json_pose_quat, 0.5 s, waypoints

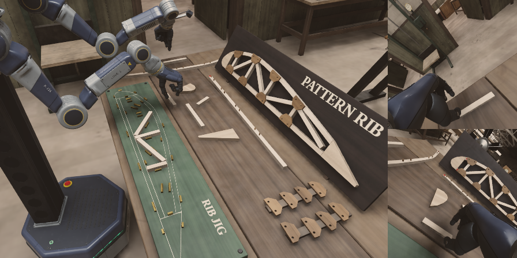R 555 -8 47, -1 0 -100, 95 32 -1, 17, tips 15 25 124, 15 69 126, 6 43 74, -10 40 66, -21 40 59. L 562 374 89, 0 0 -100, 25 -97 0, 16, tips 15 -25 124, 15 -69 126, 6 -44 74, -10 -40 66, -21 -39 59. Base. Camera 532 -1007 659, 8 78 -62, 99 -12 -2
{"right": {"position": [0.555, -0.008, 0.047], "rotation": [0.001, -0.583, -0.812, 0.003], "gripper": 0.017, "thumb": [0.015, 0.025, 0.124], "index": [0.015, 0.069, 0.126], "middle": [0.006, 0.043, 0.074], "ring": [-0.010, 0.040, 0.066], "little": [-0.021, 0.040, 0.059]}, "left": {"position": [0.562, 0.374, 0.089], "rotation": [0.001, -0.992, -0.127, 0.001], "gripper": 0.016, "thumb": [0.015, -0.025, 0.124], "index": [0.015, -0.069, 0.126], "middle": [0.006, -0.044, 0.074], "ring": [-0.010, -0.040, 0.066], "little": [-0.021, -0.039, 0.059]}, "base": [0.000, 0.000, 0.000]}

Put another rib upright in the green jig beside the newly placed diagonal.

{"right": {"position": [0.555, -0.010, 0.019], "rotation": [0.000, -0.585, -0.811, -0.001], "ring": [-0.010, 0.041, 0.066]}, "left": {"position": [0.567, 0.365, 0.051], "rotation": [0.001, -0.992, -0.123, 0.001], "gripper": 0.017, "thumb": [0.015, -0.024, 0.124]}}
